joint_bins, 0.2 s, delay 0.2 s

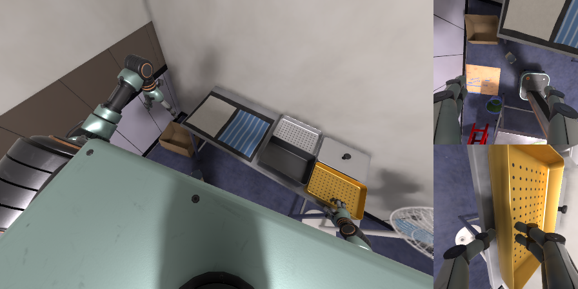R joints -15 33 64 59 -14 -23, 400 -528 840, 63 -12 -76, 75 -15 65, 31, tips 0 -25 146, 12 23 147, -12 23 147. L joints 10 47 99 48 -107 97, 449 455 1121, 0 0 -100, 0 -100 0, 126, tips 0 75 145, 12 -74 147, -12 -74 147. Torso joints 945. Base. Camera 111 24 1687, 42 17 -89, 37 -93 0

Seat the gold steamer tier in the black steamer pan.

128 128 127 129 128 127 64 128 128 128 128 128 128 128 128 128 128 128 128 128 128 128 255 128 128 128 128 128 128 128 128 128 128 128 128 128
